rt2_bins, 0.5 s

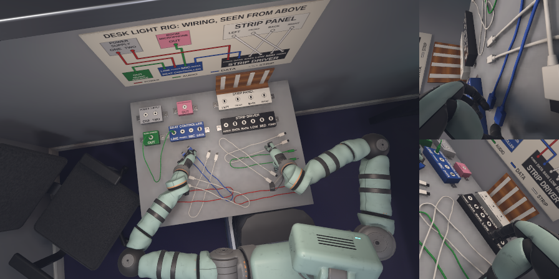R 421 -4 120, 0 0 -100, 98 18 0, 81, tips 13 -10 103, 18 89 104, 3 90 105. L 493 345 17, 44 33 -84, -60 80 0, 15, tips 14 -20 91, 14 -59 92, 5 -36 62. Base. Camera 355 237 1150, 17 -1 -99, -14 -99 -2

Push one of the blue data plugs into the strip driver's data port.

0 128 128 128 128 128 128 0 128 128 128 128 128 128 128 128 128 124 133 117 133 121 127 206 128 128 128 128 128 128 128 128 128 128 128 128
